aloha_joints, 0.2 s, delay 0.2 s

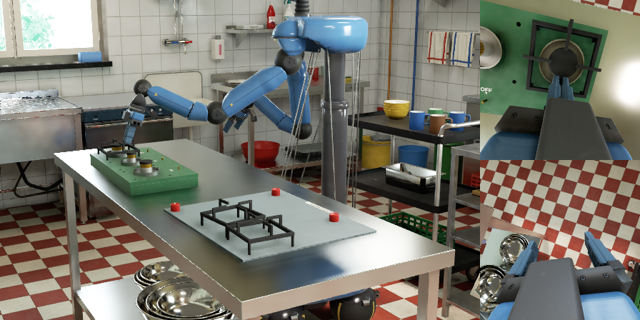R joints 26 -14 140 0 -91 0, 397 -368 35, 51 -25 -83, -43 -90 0, 94. L joints 9 49 67 -8 -98 23, 737 350 112, 28 19 -94, 56 -83 0, 6. Torso joints 610. Base. Camera -47 2979 650, 12 -97 -23, -99 -12 -1
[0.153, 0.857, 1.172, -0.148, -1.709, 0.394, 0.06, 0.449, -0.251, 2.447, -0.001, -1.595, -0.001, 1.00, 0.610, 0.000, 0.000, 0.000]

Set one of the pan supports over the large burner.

[0.153, 0.859, 1.168, -0.148, -1.707, 0.394, 0.20, 0.449, -0.252, 2.447, 0.000, -1.594, -0.001, 1.00, 0.610, 0.000, 0.000, 0.000]
